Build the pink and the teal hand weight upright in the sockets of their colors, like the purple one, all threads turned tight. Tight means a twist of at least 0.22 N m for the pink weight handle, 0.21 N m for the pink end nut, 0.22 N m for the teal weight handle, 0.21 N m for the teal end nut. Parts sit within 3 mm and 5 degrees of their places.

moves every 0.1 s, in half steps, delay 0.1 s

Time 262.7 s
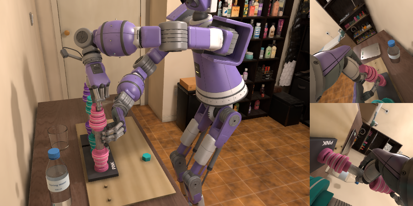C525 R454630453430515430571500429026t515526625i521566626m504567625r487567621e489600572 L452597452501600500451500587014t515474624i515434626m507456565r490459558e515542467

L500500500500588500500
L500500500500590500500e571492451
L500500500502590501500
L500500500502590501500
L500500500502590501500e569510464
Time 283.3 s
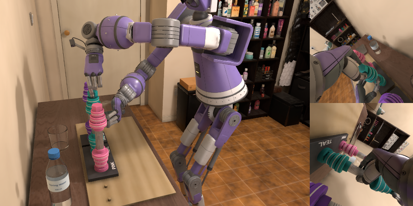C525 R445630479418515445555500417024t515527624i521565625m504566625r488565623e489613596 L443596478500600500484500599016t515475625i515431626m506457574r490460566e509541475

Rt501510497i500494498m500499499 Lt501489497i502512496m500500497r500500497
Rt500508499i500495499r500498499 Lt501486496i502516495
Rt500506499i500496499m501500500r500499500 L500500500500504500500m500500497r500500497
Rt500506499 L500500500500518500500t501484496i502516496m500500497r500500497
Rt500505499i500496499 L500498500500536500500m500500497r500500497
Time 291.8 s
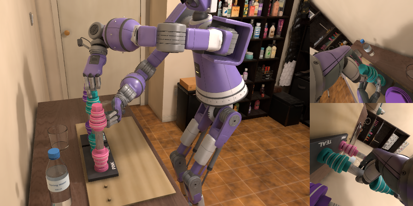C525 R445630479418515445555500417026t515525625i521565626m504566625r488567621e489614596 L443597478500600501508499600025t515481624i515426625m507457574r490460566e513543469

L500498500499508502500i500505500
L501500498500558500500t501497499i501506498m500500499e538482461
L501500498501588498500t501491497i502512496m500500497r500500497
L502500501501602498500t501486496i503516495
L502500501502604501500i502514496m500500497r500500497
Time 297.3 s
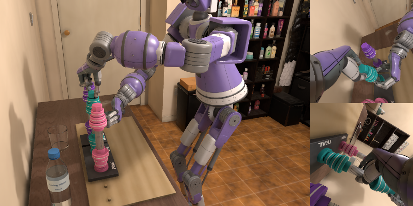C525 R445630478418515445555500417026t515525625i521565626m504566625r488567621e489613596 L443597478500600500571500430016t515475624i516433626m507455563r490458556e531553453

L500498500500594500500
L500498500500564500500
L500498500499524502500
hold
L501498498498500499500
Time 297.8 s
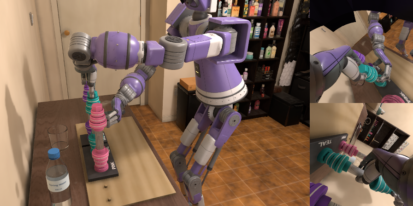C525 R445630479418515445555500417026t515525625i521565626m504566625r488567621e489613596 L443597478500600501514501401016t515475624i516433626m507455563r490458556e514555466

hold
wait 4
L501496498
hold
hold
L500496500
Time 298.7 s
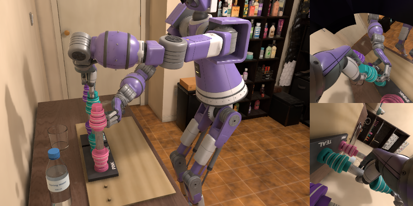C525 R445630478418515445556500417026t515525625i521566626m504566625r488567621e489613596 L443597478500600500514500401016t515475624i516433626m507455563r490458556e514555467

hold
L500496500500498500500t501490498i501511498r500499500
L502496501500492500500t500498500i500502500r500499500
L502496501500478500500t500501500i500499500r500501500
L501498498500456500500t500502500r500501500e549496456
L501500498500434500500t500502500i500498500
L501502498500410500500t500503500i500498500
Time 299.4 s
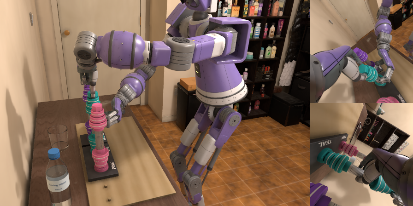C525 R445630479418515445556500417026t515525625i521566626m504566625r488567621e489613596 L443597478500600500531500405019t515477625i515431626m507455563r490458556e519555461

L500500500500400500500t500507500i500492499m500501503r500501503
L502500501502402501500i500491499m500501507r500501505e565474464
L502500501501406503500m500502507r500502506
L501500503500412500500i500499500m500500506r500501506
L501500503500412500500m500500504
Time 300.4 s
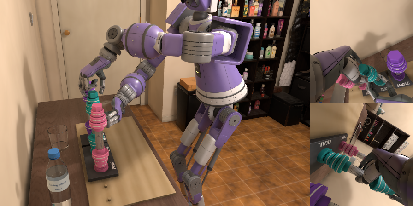C525 R445630478418515445555500417026t515525625i521565626m504566625r488567621e489613596 L444597478501600500588499548030t515484625i515422625m507457574r490460566e532547453

L498500499498386499500e417480567
L501498498498388499500t500496500i499504500
L502502501499386497500t500490500i499509500e422488580
L501502503499406497500t500488500i500512500e439474577
L501498503498460499500t500488500i501513500
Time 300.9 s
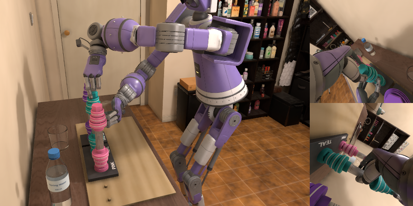C525 R445630478418515445555500417026t515525625i521565626m504566625r488567621e489614596 L443597478500600500494499600021t515478625i515428626m507457574r490460566e512544469

L500498500500520500500t501500499i501502499
L502502497501566498500t501494498i501507498m500500499r500499499e539486456
L501502498501594498500t501488496i502512496m500500497r500500497
L502500501500604500500t500485496i502514496
L502498501502604501500t500484496i502516496m500500497r500500497
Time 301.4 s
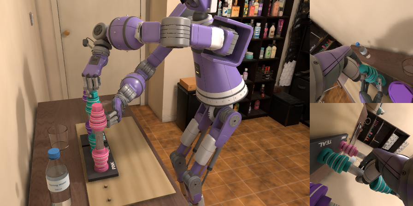C525 R445630479418515445555500417026t515525625i521565626m504566625r488567621e489614596 L443597478501600500535500594016t516475624i515432625m507457572r490460564e516539467

L500498500502602501500m500500497r500500497
L500500500502604501500m500500497r500500497
L500500500502604501500m500500497r500500497e563516460
L500498500502602501500
L500498500502596501500m500500497r500499497
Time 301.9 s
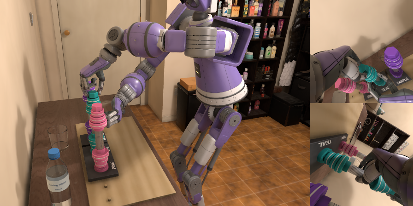C525 R445630479418515445556500417026t515525625i521565626m504566625r488567621e489614596 L444597478501600500597499525015t516474624i515432625m507457567r490460559e534543452

L498500499502590501500
L498498499502586501500
L498498499500584500500t500485496m500499498r500499499
L500498500500590500500
L500498500500598500500
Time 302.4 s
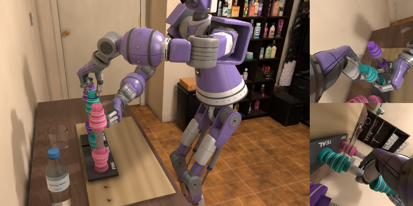C525 R445630478418515445555500417026t515525625i521565626m504566625r488567621e489614596 L443597478500600500588499453015t516474624i515432625m507456564r490459557e536550451

L500500500500600500500m500499499r499499499
L500500500500598500500
L500498500500584500500t500490498i502511498r500499500
L499498502500542500500t500498500i500502500m500501500r501501501
L500498500498496499500t500501500i500499500m500501501
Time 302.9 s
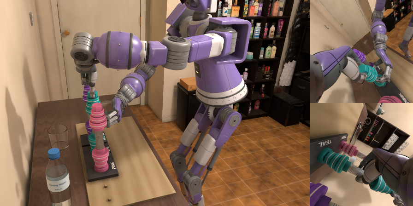C525 R445630479418515445555500417026t515525625i521565626m504566625r488567621e489614596 L443597478500600501517501402017t516475624i515432626m507455563r490457556e516555464

L502500497497462501500t500501500i500498500
L501500498497438501500t500501500i500498500
L501500498498414499500t500502500i500498500e580490441
L500502500500398500500t500506500i500494500m500500502r500500502
L502500501502400501500t500507500i500493500m500500506r500501505
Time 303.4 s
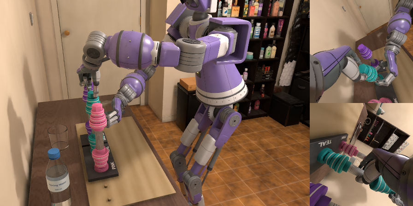C525 R445630478418515445556500417026t515525625i521565626m504566625r488567621e489614596 L443597477501600499565498424021t515477624i514428626m507456564r490458557e527554455

L502498501501406503500i501494499m500501507r500501505
L500500500501414503500i501498500m499500506r500501506e529470488
L499500502502414501500m499500505r500501505
L499500502500412500500i500501500
L499500502500404500500m500500502
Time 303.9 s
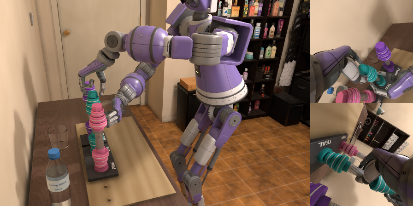C525 R445630479418515445555500417026t515525625i521565626m504566625r488567621e489613596 L444597478500600500600500499030t515484624i515422626m506457573r490460565e538547450

L498500499500398500500
L498500499500392500500
L498500499498388499500
L498500499498388499500e420488562
L500500500498388499500t500497500i500503500
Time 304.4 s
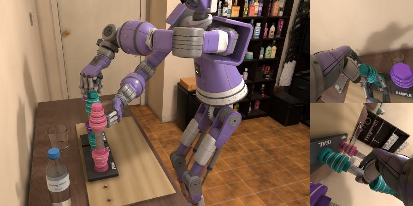C525 R445630479418515445555500417026t515525625i521565626m504566625r488567621e489614596 L443597478500600501564500577029t515484624i515423625m506457574r490460566e525544458

L500500500498386499500t500491500i500508500e422498578
L501502503499398497500t500488500i500512500e433488578
L501500503499450497500t500489500i500512500e469472547
L502498501500508500500t500500499i500502500
L503500499500558500500t501495498i501506498m500500499r500499499
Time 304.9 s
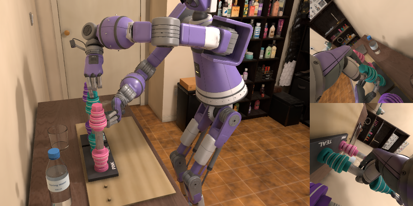C525 R445630479418515445556500417026t515525625i521565626m504566625r488567621e489613596 L443597478500600500487500599017t515476625i515431626m506457574r490460566e509541474

L503502499501588498500t501489497i502511496m500500497r500500497
L500500500501600498500t500485496i502514495
L500498500502604501500i502513496m500500497r500500497
L500498500502604501500t500484496i502515496m500500497r500500497
L502498501502604501500m500500497r500500497e573512448
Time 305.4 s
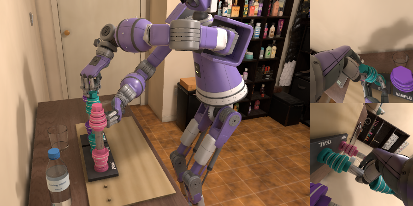C525 R445630479418515445556500417026t515525625i521565626m504566625r488567621e489613596 L443597478501600500565500576016t516475624i516432625m506456570r490460562e523540460

L502498501502602501500m500500497r500500497
L500498500502602501500
L498498499502596501500t500486497m500500497r500499497
L498498499502592501500
L498498499502586501500m500500497e499522497
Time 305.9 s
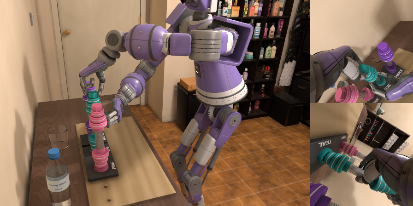C525 R445630479418515445556500417026t515525625i521565626m504566625r488567621e489613596 L444597478501600499600499501016t516474624i516432625m506456566r490460558e538545450

L498498499502586501500m500499498r499499499
L500498500500586500500e464538514
L500498500500596500500
L500498500502600501500m500499499r500499499
L499498502502600501500
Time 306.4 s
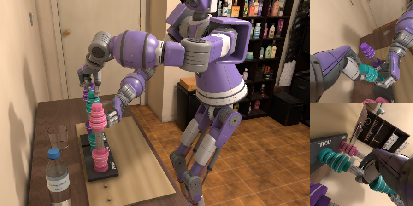C525 R445630478418515445555500417026t515525625i521565626m504566625r488567621e489614596 L444597478501600500561499421016t516474624i516432625m506455563r490458556e531553453

L500498500499588502500
L500498500499554502500
L500498500498520499500
hold
hold
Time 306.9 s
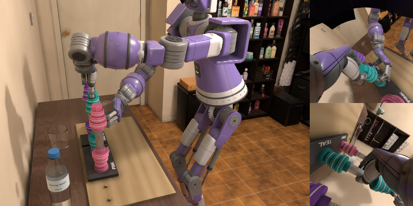C525 R445630478418515445555500417026t515525625i521565626m504566625r488567621e489614596 L443597478500600501514501401017t516475624i516432625m506455563r490457555e514555466

L500498500500492500500t500489497i501512497
L500498500500480500500t500496499i500504499e523494477
L501498498500458500500t500501500i500499500
L501498498500434500500t501501500i500498500
L501500498500412500500t501502500i500498500
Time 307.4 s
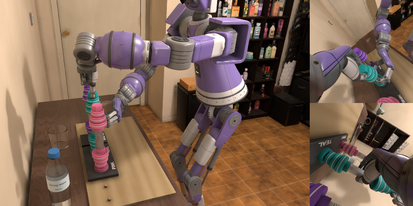C525 R445630479418515445555500417026t515525625i521565626m504566625r488567621e489614596 L443597478500600500530500404018t514475624i515431625m506455563r490457555e519554462

L500502500500402500500t501503500i500498500e581484451
L502500501500402500500t500506500i500495500m500501502r500501502
L502500501499410502500t501508500i500493500m500501505r500501505
L502502501501412503500t500505500m500500506r500501505
L499500502502414501500i500498500m500500506r500501506
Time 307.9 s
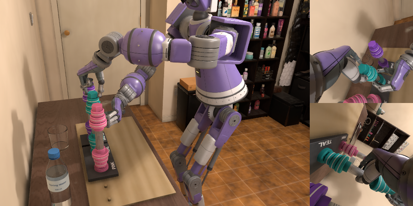C525 R445630479418515445555500417026t515525625i521565626m504566625r488567621e489613596 L444597478501600499591499459027t515482624i515424625m506456565r490458558e537550450

L499500502500414500500m500500506r500501505
L499500502500406500500m500501505r500501504
L498498499500394500500r500500503
L498500499500390500500e435480541
L497500501500388500500m500500501r500500501
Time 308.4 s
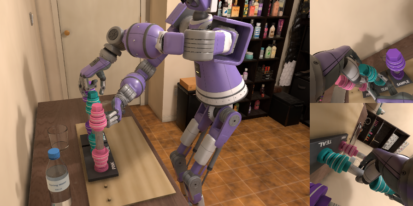C525 R445630479418515445555500417026t515525625i521565626m504566625r488567621e489613596 L444597478500600501586499552030t515484624i515422625m506456574r490460566e533545453

L498498499498386499500
L500498500498386499500t500499500i500501500e420496569
L502502501499386497500t500493500i500506500e422496578
L502502501499388497500t500488500i500512500e425486587
L501502503499432497500t500489500i500512500e455480561
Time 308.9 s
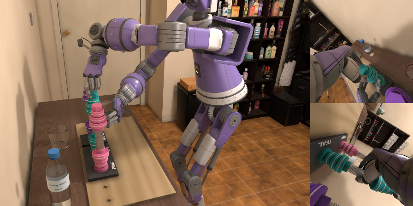C525 R445630479418515445555500417026t515525625i521565626m504566625r488567621e489613596 L443597478500600501497499600025t515481624i515426625m506456574r490460566e513543469

L499496502498494499500t500490500i500511500
L501498498500548500500t500498499i500503499
L503500499500584500500t500493498i501509497m500500498r500500498
L502502501500600500500t501486496i503514495m500500497r500500497
L500500500503604499500t500485496i502515496m500500497
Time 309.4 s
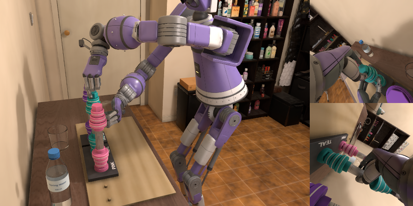C525 R445630478418515445556500417026t515525625i521565626m504566625r488567621e489613596 L443597478500600499522500598017t516476624i515432625m506456573r490460565e514539469

L500500500503606499500t500484496i502516496m500500497r500500497
L502500501502606501500m500500497r500500497e574512443
L502500501502606501500m500500497
L500500500502604501500m500500497r500499497
L500500500502596501500e540516476
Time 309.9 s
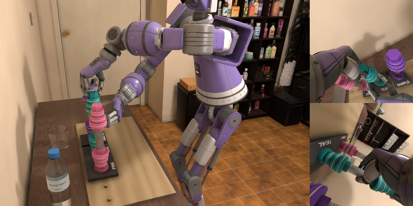C525 R445630479418515445556500417026t515525625i521565626m504566625r488567621e489613596 L444597478501600500593499536016t516475624i515432625m506456568r490459561e532541454

L500498500502588501500m500500497r500499497
L498498499502584501500
L498498499502584501500m500500497r500499498
L499498497502586501500e476542508
L501500498500590500500
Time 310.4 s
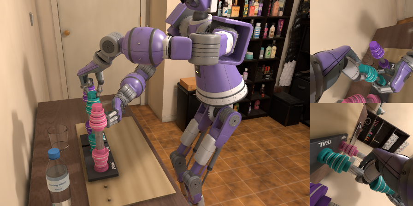C525 R445630479418515445556500417026t515525625i521565626m504566625r488567621e489613596 L443597478500600500593500463016t515475624i515432625m507456565r490458557e537547450

L500500500500598500500m500499499r500499499
L500500500500600500500
L498500499500600500500
L498498499499574502500
L500498500499534502500
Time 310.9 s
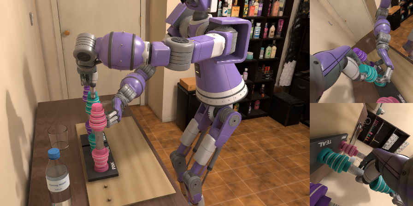C525 R445630478418515445555500417026t515525625i521565626m504566625r488567621e489613596 L443598478500600501529501404016t515474624i515432626m507455563r490457556e519555462

L501498498498508499500
L501498498
hold
Lt500492498i502509498
L500498500499496502500t500499500i500500501
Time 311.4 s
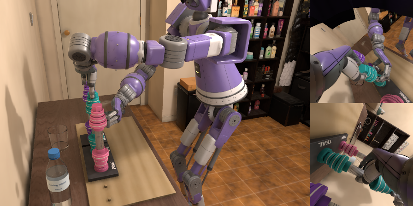C525 R445630478418515445555500417026t515525625i521565626m504566625r488567621e489613596 L443598478500600501514501401016t515474624i515432626m507455563r490457556e514555466

L501498498499488502500t500501500i500499500
L501500498500478500500t500502500i500499500
L501502498499456497500t500502500i500499499e548496460
L501502498498422499500t500503500i500498500
L501500498500404500500t500508500i500491499m500501504r500502504
